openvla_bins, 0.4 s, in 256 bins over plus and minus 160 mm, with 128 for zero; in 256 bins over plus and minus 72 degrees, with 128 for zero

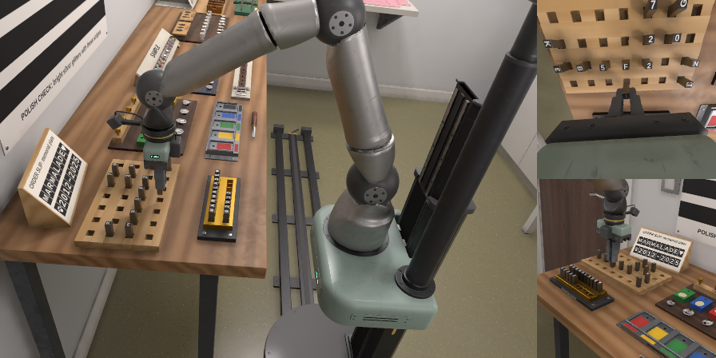R -240 5 965, -11 79 60, -6 -61 79, 11. Base. Camera 687, 11 -79 -60

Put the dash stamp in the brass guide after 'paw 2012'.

159 111 120 132 97 104 0 128 128 128
